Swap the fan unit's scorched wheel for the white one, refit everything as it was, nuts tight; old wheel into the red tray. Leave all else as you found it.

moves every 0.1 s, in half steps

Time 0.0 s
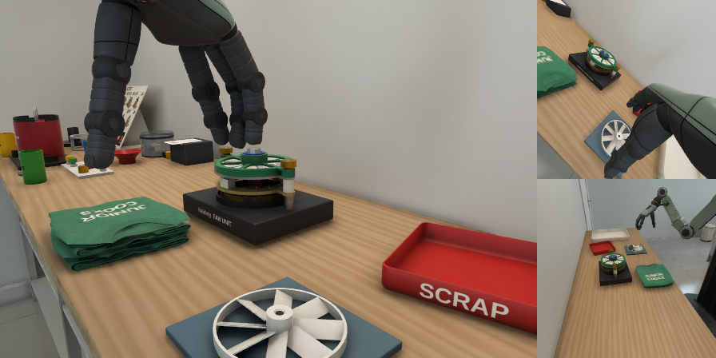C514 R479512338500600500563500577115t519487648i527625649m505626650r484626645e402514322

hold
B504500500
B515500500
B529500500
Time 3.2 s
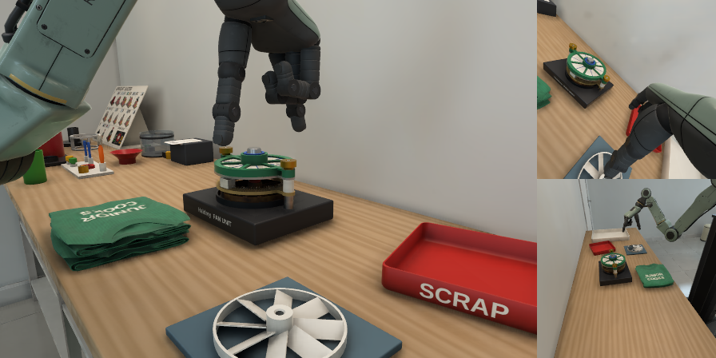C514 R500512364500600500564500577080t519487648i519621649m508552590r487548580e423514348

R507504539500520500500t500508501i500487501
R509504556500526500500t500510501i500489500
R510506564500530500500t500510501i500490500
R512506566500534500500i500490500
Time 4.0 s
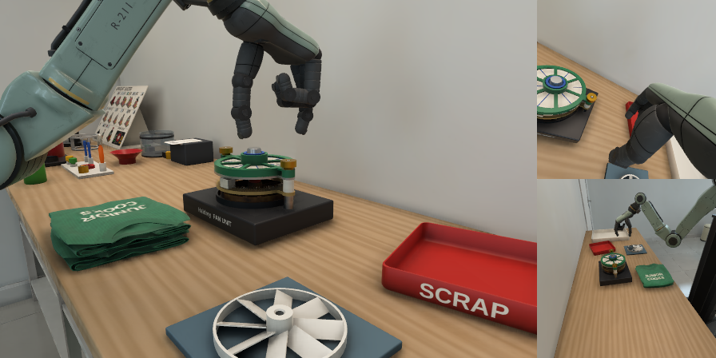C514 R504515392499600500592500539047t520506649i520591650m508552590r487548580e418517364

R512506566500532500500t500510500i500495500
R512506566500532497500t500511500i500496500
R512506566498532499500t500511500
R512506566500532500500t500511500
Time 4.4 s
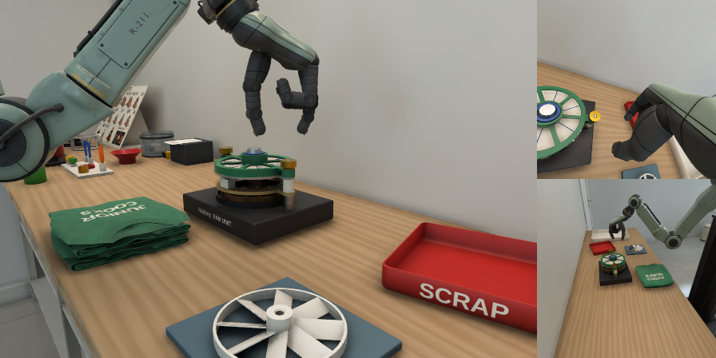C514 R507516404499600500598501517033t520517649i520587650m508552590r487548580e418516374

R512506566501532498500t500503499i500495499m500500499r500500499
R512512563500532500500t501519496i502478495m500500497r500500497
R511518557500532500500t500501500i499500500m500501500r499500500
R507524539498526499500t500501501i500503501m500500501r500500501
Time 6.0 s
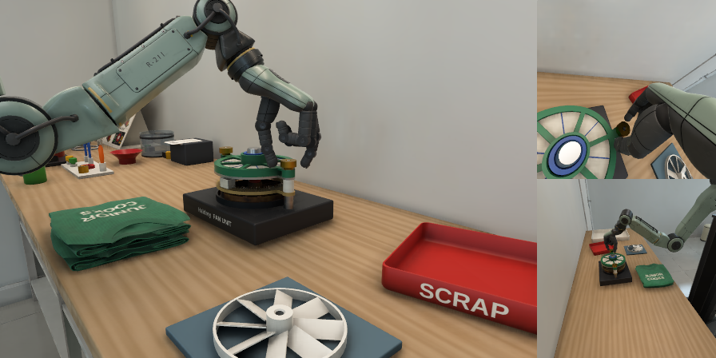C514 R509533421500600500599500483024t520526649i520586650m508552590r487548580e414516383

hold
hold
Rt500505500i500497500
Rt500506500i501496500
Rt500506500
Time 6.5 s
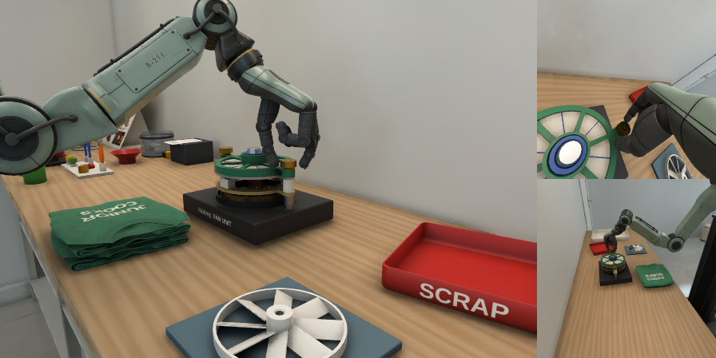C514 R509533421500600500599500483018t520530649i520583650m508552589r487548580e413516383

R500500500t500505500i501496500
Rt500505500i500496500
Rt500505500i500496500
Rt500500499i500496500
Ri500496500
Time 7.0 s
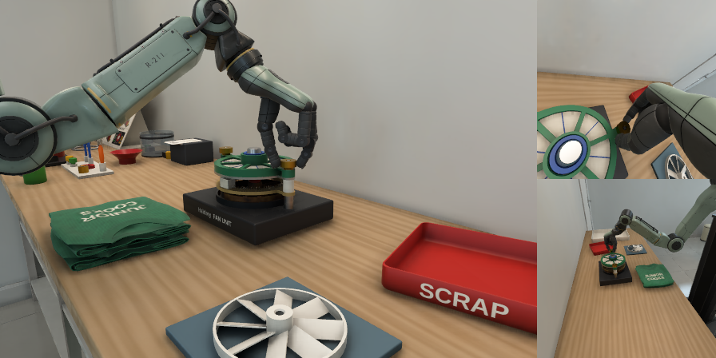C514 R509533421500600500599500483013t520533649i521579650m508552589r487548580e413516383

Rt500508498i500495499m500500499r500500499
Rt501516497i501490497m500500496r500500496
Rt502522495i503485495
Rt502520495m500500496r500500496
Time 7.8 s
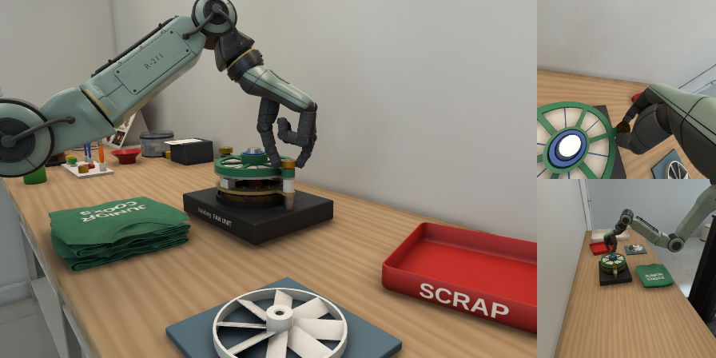C514 R509533421500600500600500493011t520535649i521577650m508552581r487548573e413517381

R500500500500472500500m500500496r500501497
R502500501500468500500m500500497r500501497
R500500500501462498500m500501497r500501497
R500500500503458500500
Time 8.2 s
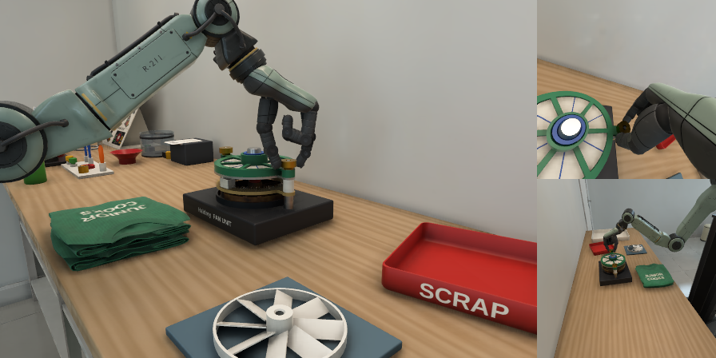C514 R509533421500600499599500514011t520535649i521577650m508552577r487550570e413518378

R501500498502454501500m500501499r499501498
R500500500500450500500
R500500500500446500500
R500500500502442501500
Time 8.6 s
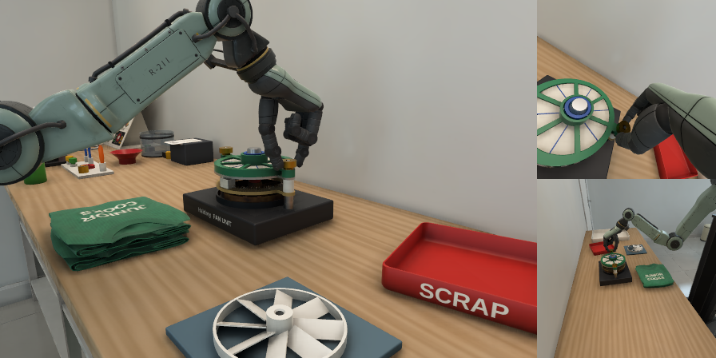C514 R509533421500600499584500554011t520535649i521578650m508554576r486551567e416517374

R500500500502442501500
R500500500500442500500
R500500500500442500500
R500500500502442501500
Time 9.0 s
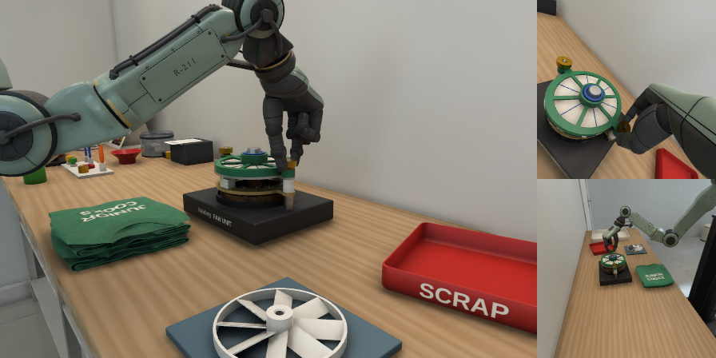C514 R509533421500600499552500585011t520536649i521578650m508554576r486551567e423513372

R500500500502456501500
R500500500500480500500
hold
hold
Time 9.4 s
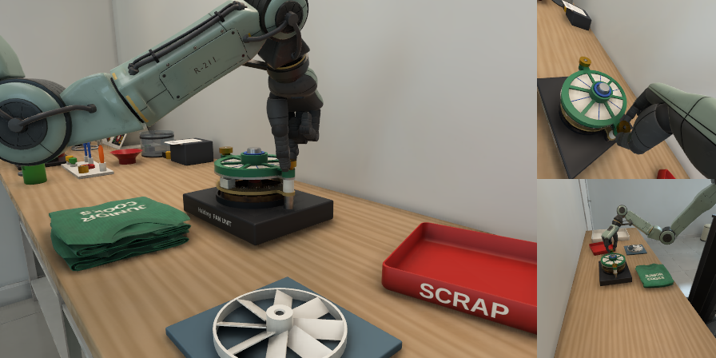C514 R509533421500600500534500594011t520536649i521578650m508554576r486551567e428510372

Rt501514496i502487496r500501500
R500502500t500505499i500496499r500501500
Rt500499500i500501500r500499500
R500500500r500499500
R500498500t500499500
R497498498t500499500i500501500
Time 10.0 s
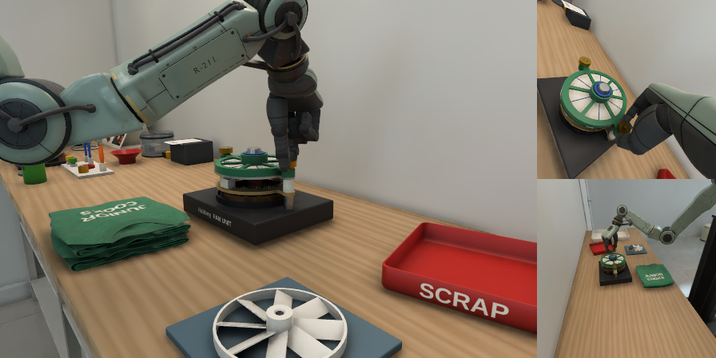C514 R509533421500600500534500594014t520534649i521580650m508554576r486551567e428510372

R482498491t500497500i500503500
R465500483t500496500i499503500
R463500479t500497500i500500499
R471500475
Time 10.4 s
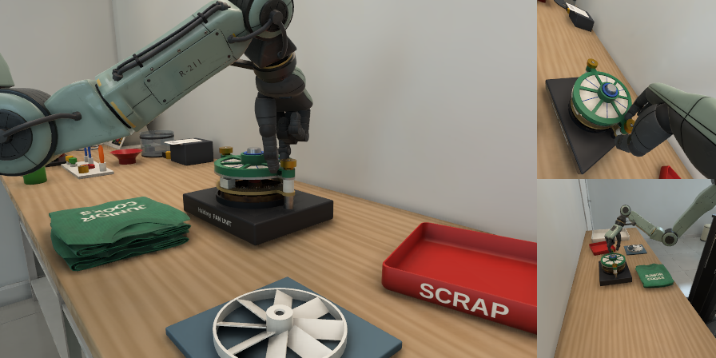C514 R504533418501600500534500594022t520530649i520589651m508554576r486551567e423514370

R486502469i501493499
R501500463i500493499
R516500464i500493499
R528500471
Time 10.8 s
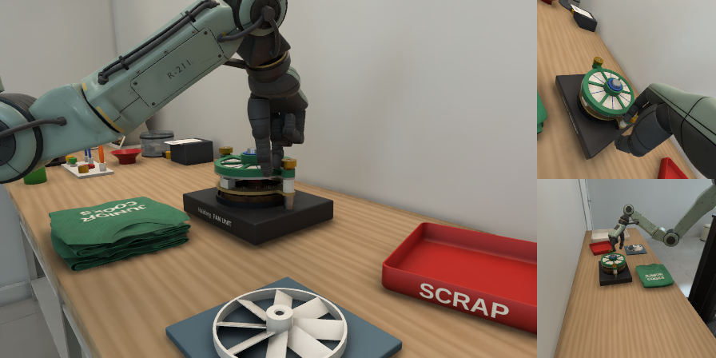C514 R502533412500600500533500594019t520530649i522582649m508554576r486551567e422515367

R535502484
R537502499i499502500
R531500512i499503501
R525498523i499505501
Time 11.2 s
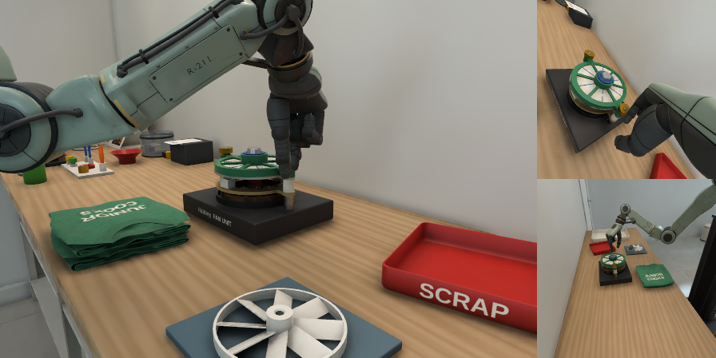C514 R510533409500600500534500594017t520530649i521578648m508554576r486551567e428511367

R512500530i499505501
R500502536i499507501
R486502534i499505501
R472500529
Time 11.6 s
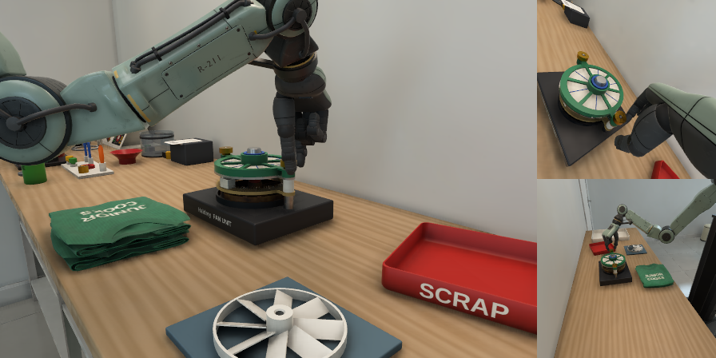C514 R511533416500600500535500594021t520530649i519586650m508554576r486551567e429510370

R462500516
R462500503i501497500
R466500488i501495500
R473500476i501493499
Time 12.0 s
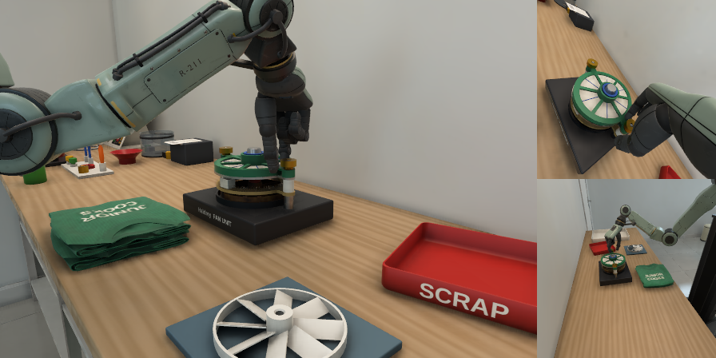C514 R504533418500600500534500594023t520530649i520590651m508554576r486551567e423514370

R485502468i501492499
R499502463i501490498
R516500464i500492498
R528500468i499495499
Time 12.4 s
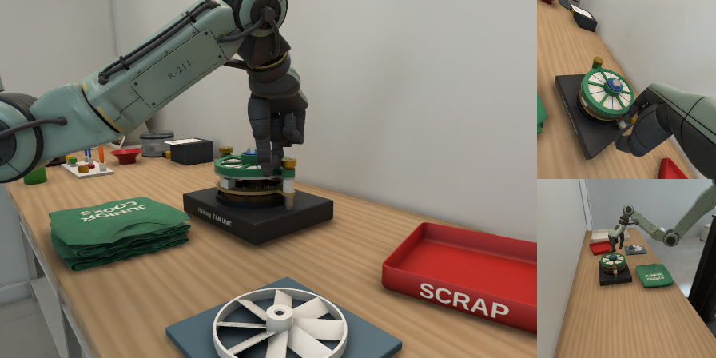C514 R503533411500600500533500594018t520530649i522579649m508554576r486551567e422514367

R534500483
R535502497i499502501
R531500512i499504501
R524500521i499505501
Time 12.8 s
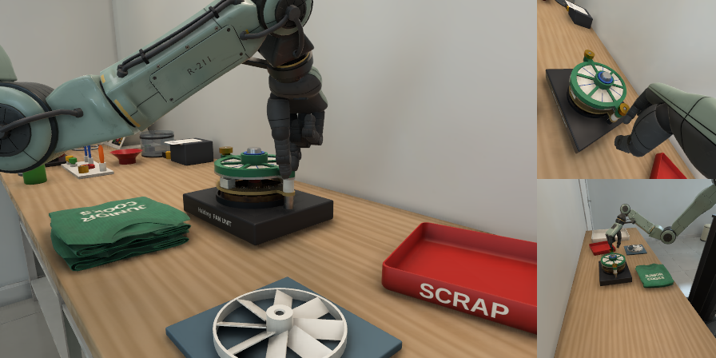C514 R510533410500600500534500594017t520530649i521578649m508554576r486551567e428511367

R512500530i499506501
R501500534i499507501
R486500534i499507501
R472500529i500505500
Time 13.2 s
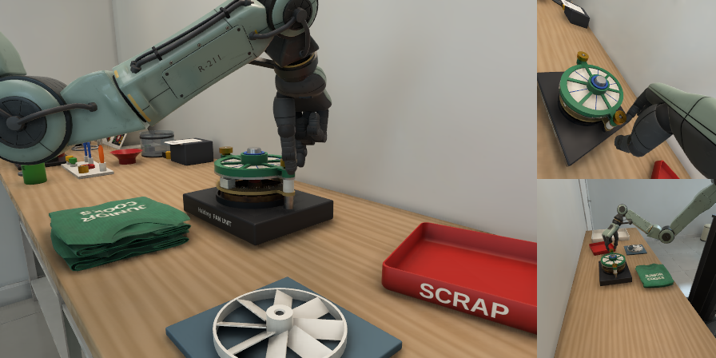C514 R512533415500600500535500594019t520530649i520583650m508554576r486551567e429510370

R462500516i501501500
R460500502i501497500
R466500488i501495500
R475500477i501493499
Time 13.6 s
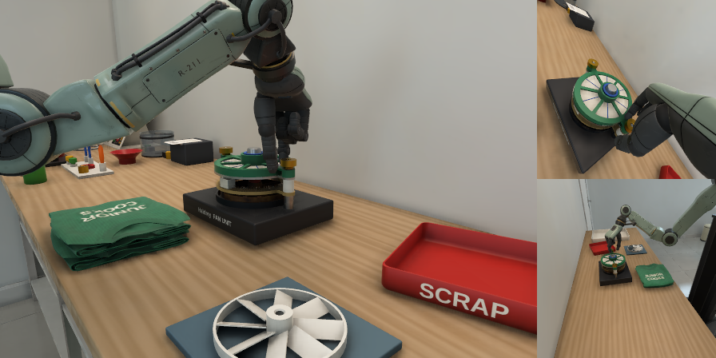C514 R504533418500600500534500594023t520530649i520589651m508554576r486551567e423514370

R488500470i501493499
R500500464i500492499
R514500466i500493499
R526500470i499495499
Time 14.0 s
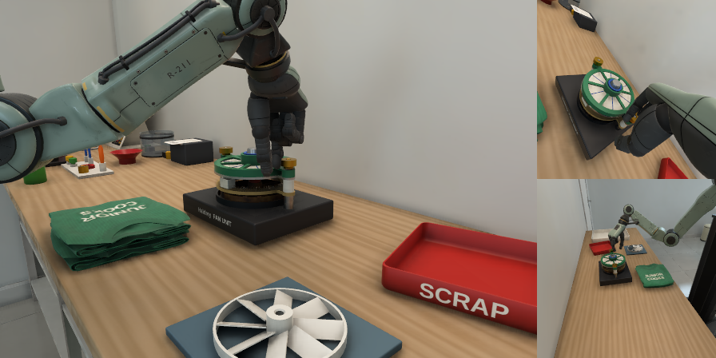C514 R502533411500600500533500594018t520530649i522580649m508554576r486551567e422515367

R536500483
R539502495i498502500
R531500512i498504500
R523498523i499505501
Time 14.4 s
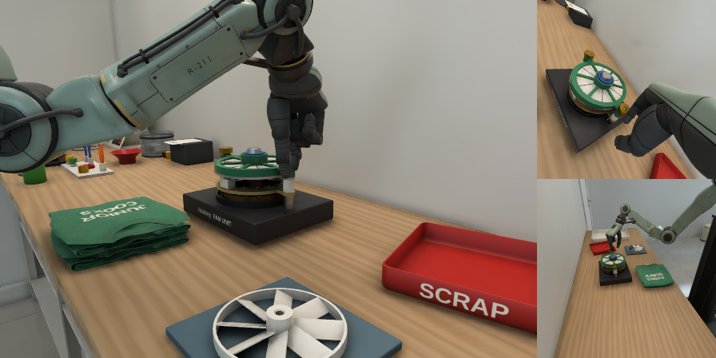C514 R510533409500600500534500594017t520530649i521578649m508554576r486551567e428511367

R512500530i499506501
R501500537i499507501
R490500545i499507501
R482500549i499505501
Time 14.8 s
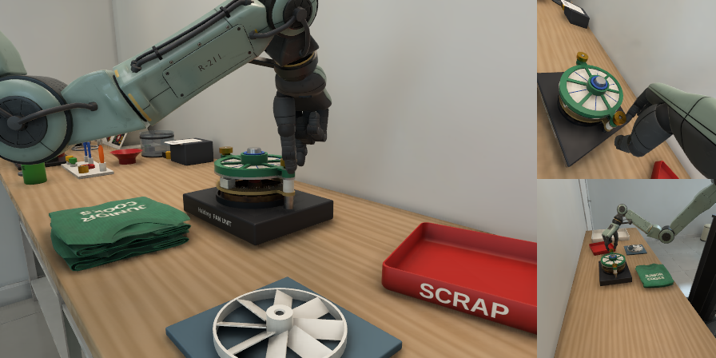C514 R512533417500600500534500594020t520530649i520585650m508554576r486551567e429510370

R484500530
Rt500499500i501498500m500499505r500499505
R501500498i501497500m500500507r500499506
Rm500500507r500499506
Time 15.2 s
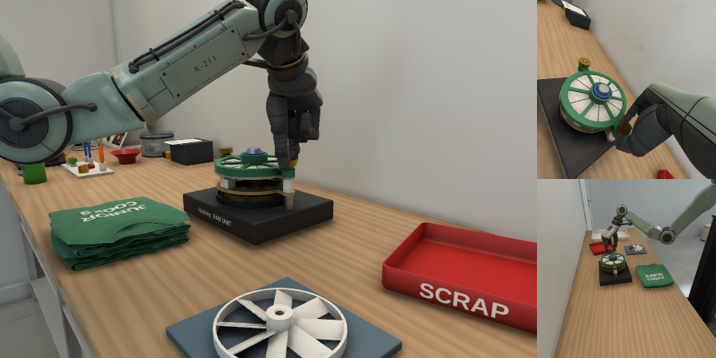C514 R509533421500600500534500594020t520530649i520584650m508553580r486550571e428510372

Rm500500507r501499507
Rm500500503r501499506
R488500493m500500503
R470500484m500500503r500500502
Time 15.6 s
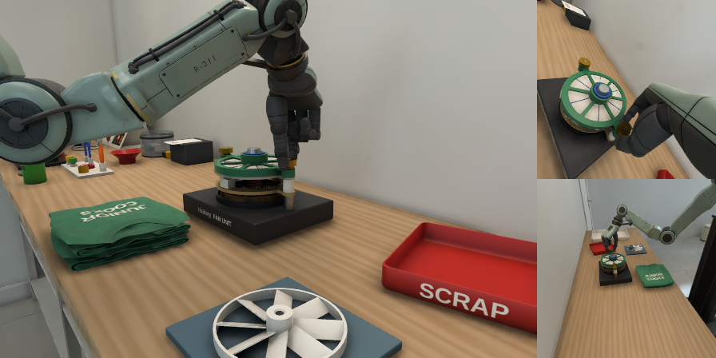C514 R509533421500600500534500594020t520529649i520584650m508553586r487548578e427511371

R463500476
R467500471
R480500467i500494499m500500501
R497500462i499492499
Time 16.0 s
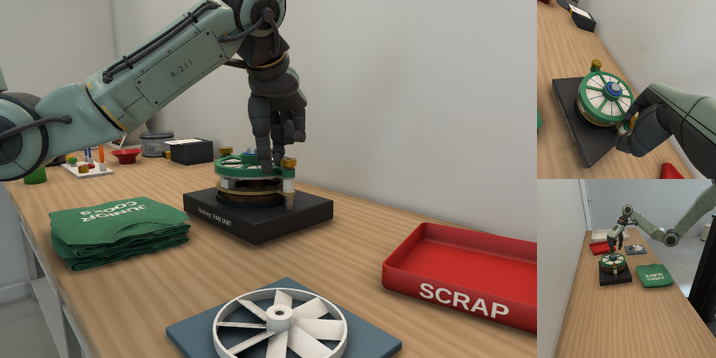C514 R502533415500600500534500594022t520529649i521588651m508553589r487548579e422515368

R514500463i499492499
R529502470
R538502484
R540500498
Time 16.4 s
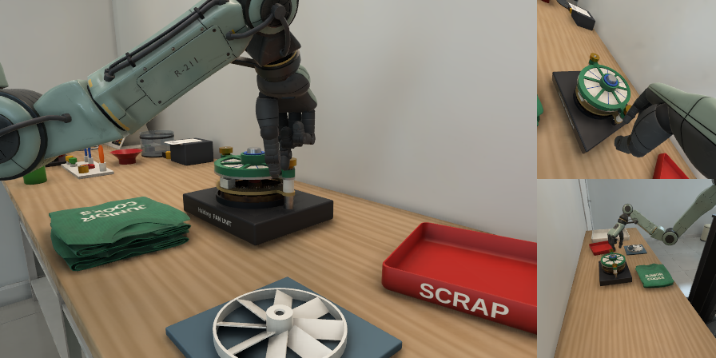C514 R507533409500600500534500594017t520529649i521578649m508553589r487548579e425513366

R533500513i498504500
R525500527i498504500
R511500534i498505500
R494500536i498507501
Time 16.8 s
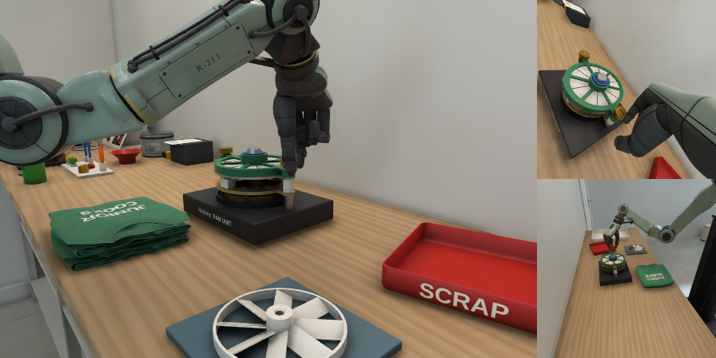C514 R512533412500600500534500594017t520529649i521578649m508553589r487548579e429510368

R478500534i498507501
R463500527
R459500511
R461500495i500495499
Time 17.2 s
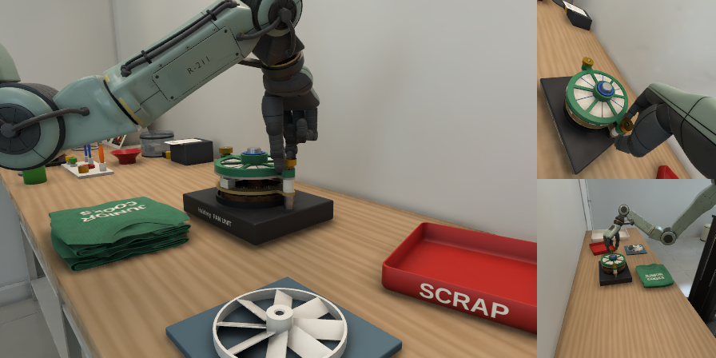C514 R506533419500600500534500594023t520529649i519590651m508553589r487548579e425512370

R471500479i500493499
R482500468i500491499
R496500463i500490499
R512500459i500489499
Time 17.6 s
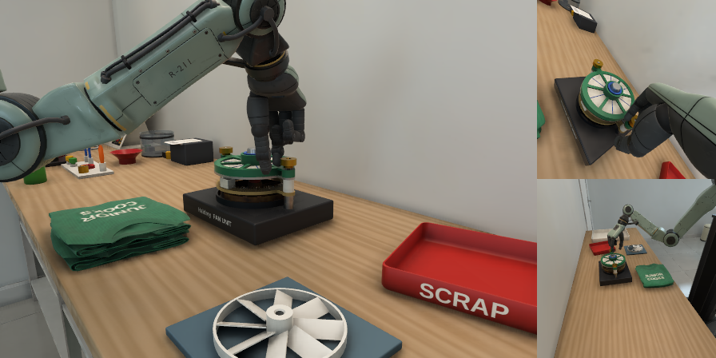C514 R501533414500600500533500594022t520529649i520587650m508553589r487548579e422515368

R530500462
R541500477i499497499
R538502500i499501500
R530500516i499503500
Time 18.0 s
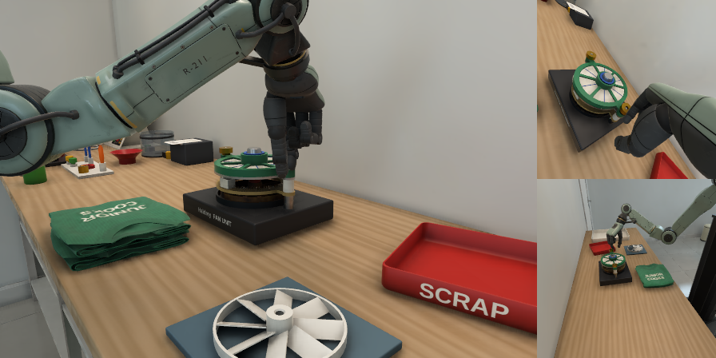C514 R509533409500600500534500594017t520529649i520578649m508553589r487548579e427512366

R520498526i499505501
R510498533i499507501
R496502535i499508501
R480502535
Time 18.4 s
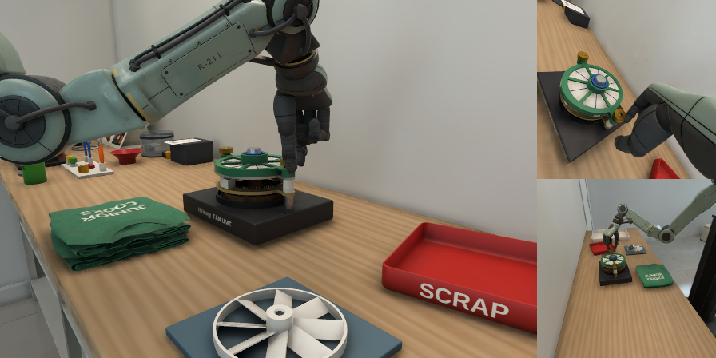C514 R512533415500600500535500594020t520529649i520583650m508553589r487548579e429510369

R465500528i499503501
R459500511i500499500
R461500492i500496500
R469500478i501494499
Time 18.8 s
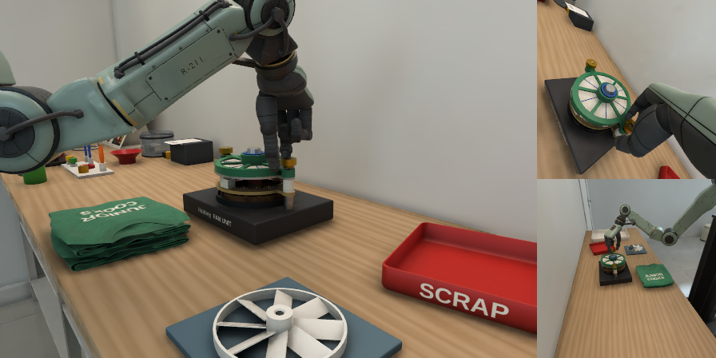C514 R504533418501600500534500594024t520529649i519590651m508553589r487548579e424513370

R484500469i501492499
R497500462i501490499
R513500462i500491499
R529500467i499493499
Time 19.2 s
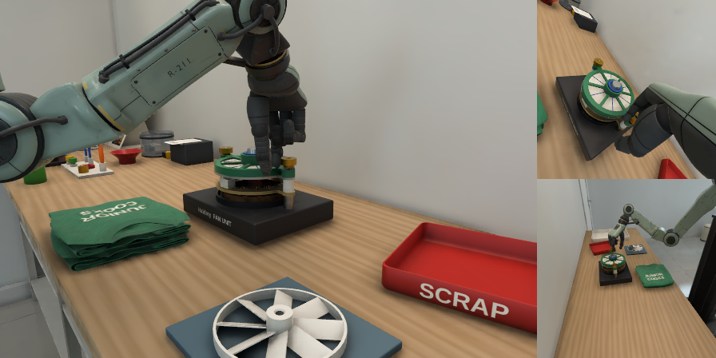C514 R502533412500600500533500594019t520529649i521581650m508553589r487548579e422514367

R539500480i498498499
R541500497
R532500515i499503500
R522498527i499504501
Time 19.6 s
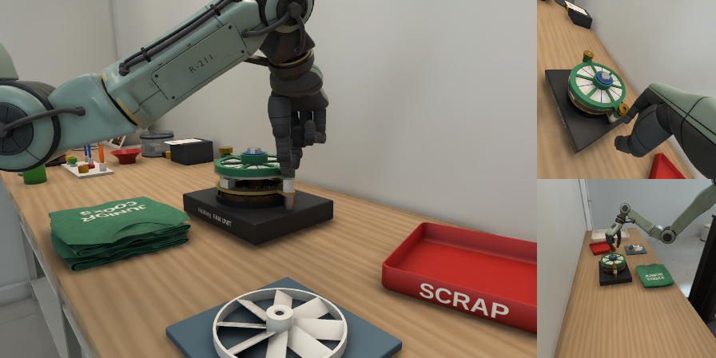C514 R511533410500600500534500594017t520529649i521578649m508553589r487548579e428511367

R510498533i499506501
R496500535i498507501
R478502534i499507501
R464502530i499504500
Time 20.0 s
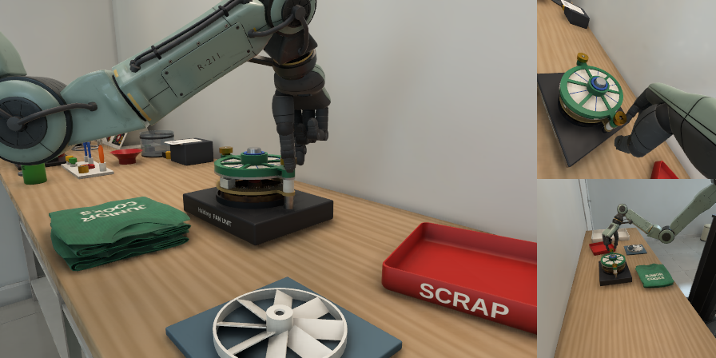C514 R511532417500600500535500594022t520529649i519587651m508553589r487548579e428510370

R457500512
R461498492i500496499
R472500478i500495500
R484500469i501493499
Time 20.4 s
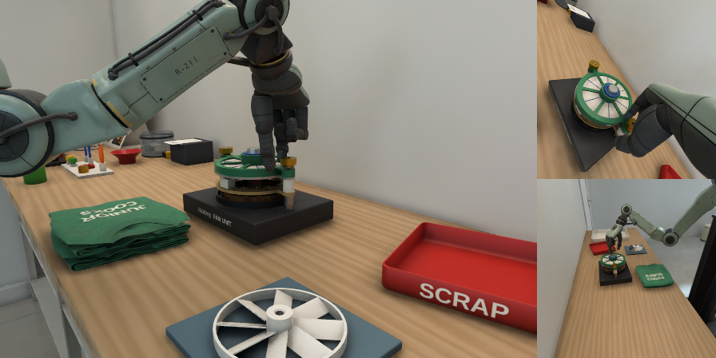C514 R503532417500600500534500594024t520529649i519591651m508553589r487548579e423514369

R496500463i501490499
R513500462i500489499
R530500465i499493499
R540500478
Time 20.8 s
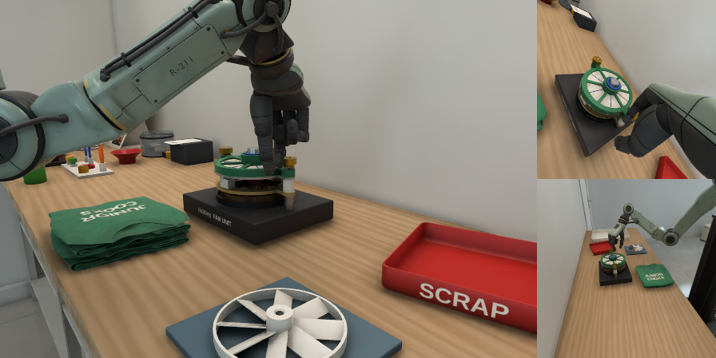C514 R504532410500600500534500594018t520529649i521578649m508553589r487548579e424514366

R540502498i499501500
R532500515i499503501
R520498526i499505501
R510498533i499506501
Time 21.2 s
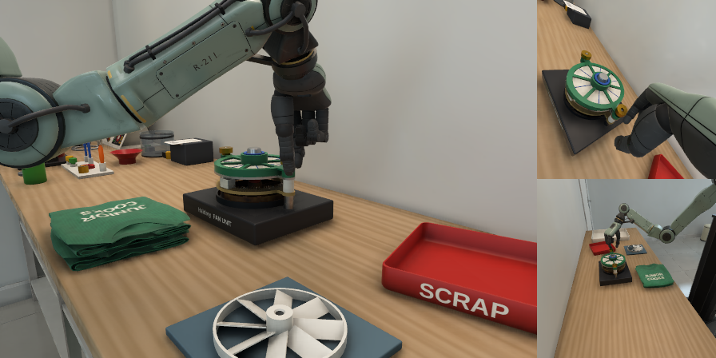C514 R512532411500600500534500594017t520529649i521578649m508553589r487548579e429510368

R498500542i499507501
R486500550i499506501
R480500545500498500500i499503500
hold
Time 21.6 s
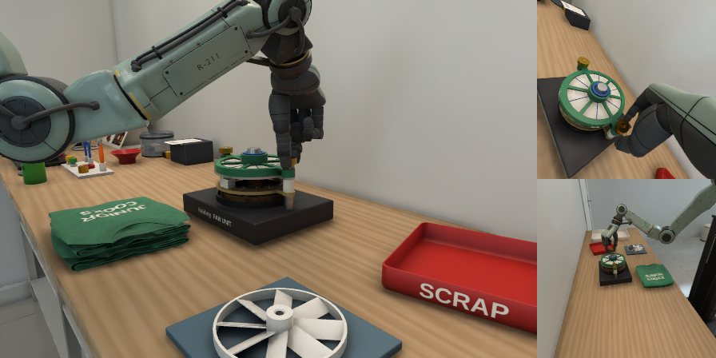C514 R510532421500600499534501594021t520529649i519585651m508553589r487548579e428510372

Ri500499500
Ri500498500
hold
hold
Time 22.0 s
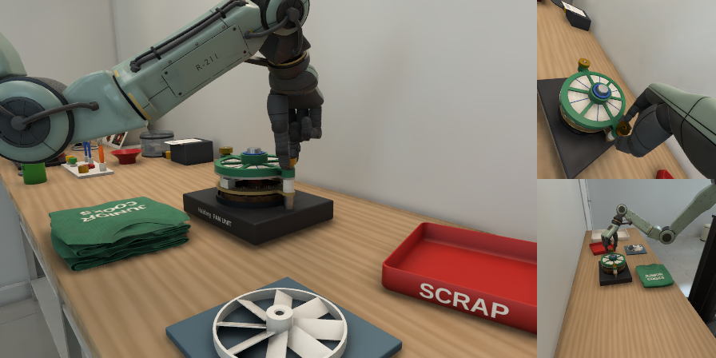C514 R510532421500600500534500594020t520529649i520584650m508553589r487548579e428510372

hold
hold
R500500500
hold
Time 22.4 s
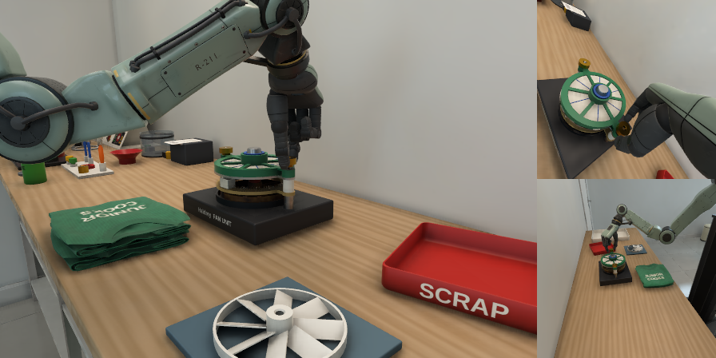C514 R509532421500600500534500594020t520529649i520584650m508553589r487548579e428510372

hold
Rt500504500i501495500
Rt500505500i501493500
Rt500505500i501493500
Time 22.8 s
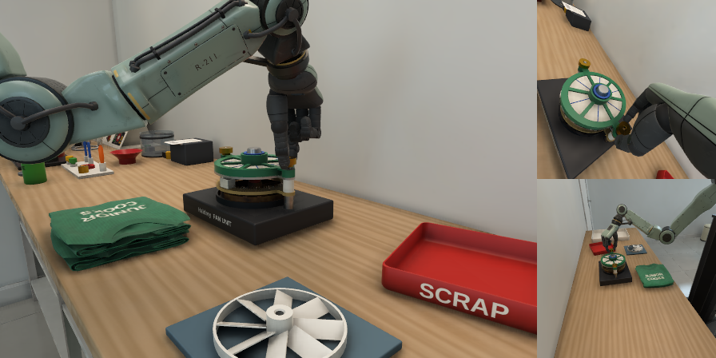C514 R509532421500600500534500594016t520532649i520580651m508553589r487548579e428510372

Rt499501500i500493500
Rt499502499i500496499
Rt500506498i501493498m500500498r500500499
R500500500t501511497i501491497m500499496r500500496
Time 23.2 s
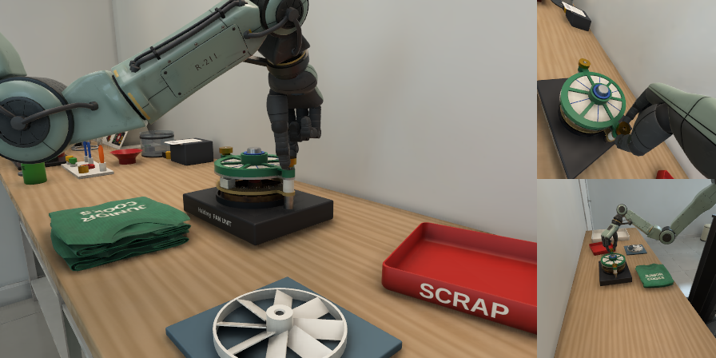C514 R509532421500600500534500594014t519532649i521577650m508553589r487548579e428510372

hold
R500492500m500500496r500500496
R500480500t501510498m500500496r500500497
R500464500500502500500m500500496r500500497
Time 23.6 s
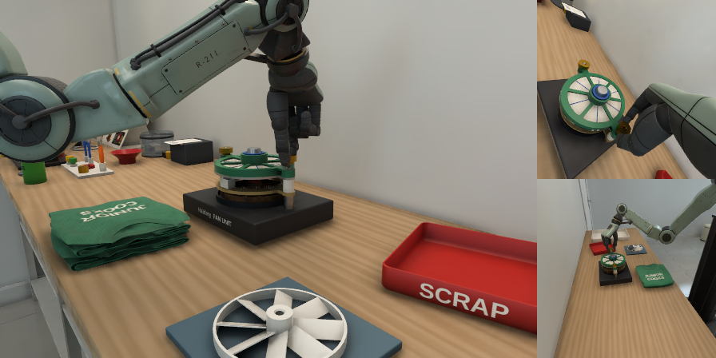C514 R509530421500600500534500594012t520533648i521577650m508552584r487549574e429510372

R500448500m500500496r500501497
R519444492500508500500
R553454478500520500500t501509498i502490497m500500496r500501497
R580472466500528500500
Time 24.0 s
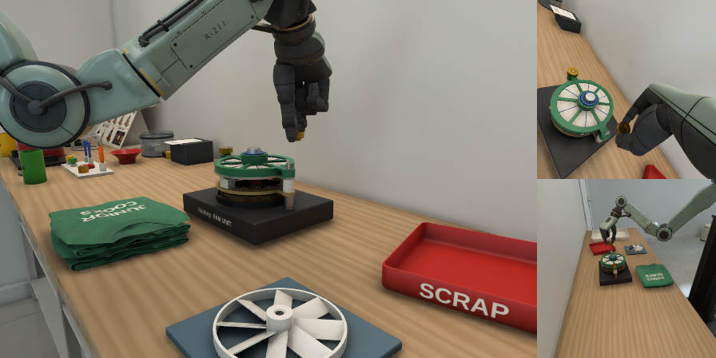C514 R515519419500600500541500591012t520534648i521577650m509552579r487550571e435505372

R592488461500530500500m500501497r500501497
R595504458500530500500
R593518459500530500500
R581542465500530497500i501491498m500501499r499501499
